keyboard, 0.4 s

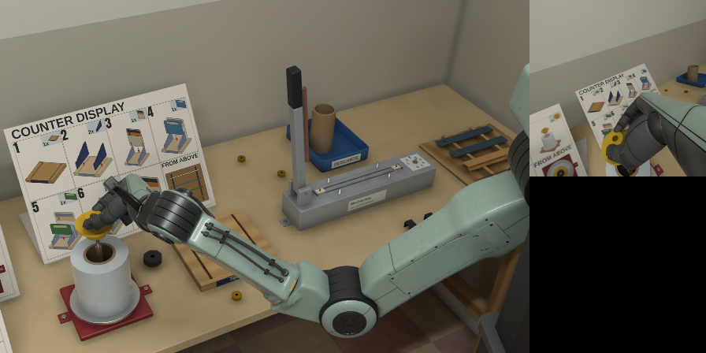R -278 862 1011, -76 63 13, 18 1 98, 12, tips 20 34 149, 21 77 150, 8 54 76, -14 51 68. Camera 1101, 2 60 80, 100 -4 0

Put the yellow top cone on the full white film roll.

> d1 f28 x12
